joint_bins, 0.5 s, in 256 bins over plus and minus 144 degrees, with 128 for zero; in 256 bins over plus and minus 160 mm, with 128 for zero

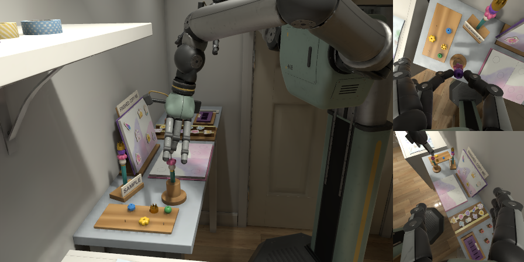R joints 14 102 31 143 -62 26 -153, 415 -234 372, 53 43 -73, 71 -69 11, 126, tips 0 -75 145, 23 74 147, 0 74 147, -23 74 147. L joints 117 31 -113 105 -71 6 -110, 579 147 169, 25 0 -97, -5 -100 -1, 18, tips 0 19 145, 23 -92 137, 0 -17 147, -23 -90 139. Torso joints 677. Camera 677 929 519, -20 -91 -37, -98 22 -2

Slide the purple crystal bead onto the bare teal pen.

128 129 128 128 128 129 128 255 128 128 128 128 128 128 128 128 128 128 128 128 127 128 126 128 130 127 129 6 128 128 128 128 128 128 128 128 128 128 128 128 124
